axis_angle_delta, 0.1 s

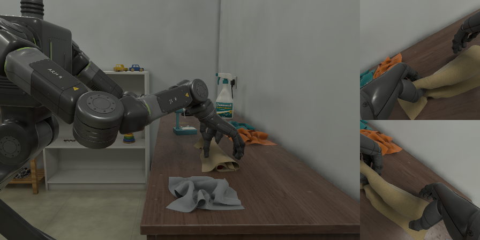R 601 -94 839, -1 12 -99, 100 9 0, 78, tips 15 0 124, 21 93 125, 4 94 126, -13 94 121, -28 95 107. L 595 65 829, 1 -21 -98, -100 -2 0, 3, tips 15 -35 124, 21 -53 125, 4 -53 125, -13 -48 122, -28 -50 110. Base. Camera 429 -964 1108, 5 98 -18, 100 -4 1

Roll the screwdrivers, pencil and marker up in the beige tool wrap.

right position: 0.0 0.1 -0.6; gripper: 7.8; thumb: 0.0 0.0 0.0; index: 0.0 0.0 0.0; middle: 0.0 0.0 0.0; ring: 0.0 0.0 0.0; little: 0.0 0.0 0.0
left position: 0.0 0.0 0.0; gripper: 0.0; thumb: 0.1 -0.8 -0.2; index: 0.0 0.5 -0.2; middle: 0.1 0.1 -0.1; ring: 0.0 0.0 0.0; little: 0.0 0.0 0.0
base: 0.0 0.0 0.0
